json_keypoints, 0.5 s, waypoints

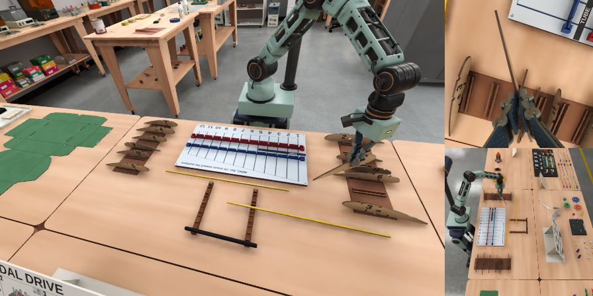R 434 356 90, 0 1 -100, -85 -53 -1, 3. Base. Camera 990 81 611, -70 -23 -68, -25 97 -7
{"arm": {"points": [434.0, 354.1, 209.7, 444.0, 361.9, 89.8, 424.3, 349.4, 89.6]}, "base": [0.0, 0.0, 0.000]}

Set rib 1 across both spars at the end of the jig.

{"arm": {"points": [378.5, 259.6, 210.1, 381.5, 268.6, 90.1, 373.5, 250.3, 90.2]}}
